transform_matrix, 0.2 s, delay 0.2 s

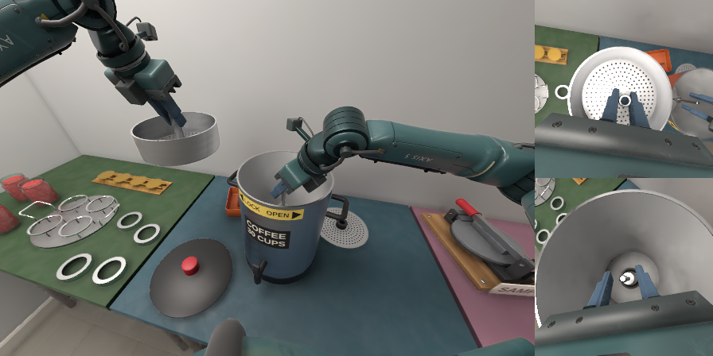R 455 -113 256, 45 31 -84, 58 -82 0, 40. L 558 116 404, 39 -23 -89, -50 -87 0, 18. Base. Head -10 36. Camera 115 -15 545, 79 -14 -59, -17 -98 0
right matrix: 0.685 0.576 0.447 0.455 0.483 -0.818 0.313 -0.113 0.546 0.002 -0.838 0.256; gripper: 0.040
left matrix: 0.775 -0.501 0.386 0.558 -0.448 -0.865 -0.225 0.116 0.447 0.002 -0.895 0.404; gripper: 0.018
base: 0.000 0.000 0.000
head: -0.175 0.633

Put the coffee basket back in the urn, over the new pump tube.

right matrix: 0.684 0.576 0.448 0.455 0.483 -0.818 0.313 -0.113 0.546 0.002 -0.837 0.277
left matrix: 0.774 -0.501 0.386 0.558 -0.448 -0.865 -0.225 0.115 0.447 0.002 -0.895 0.404; gripper: 0.000
head: -0.175 0.632
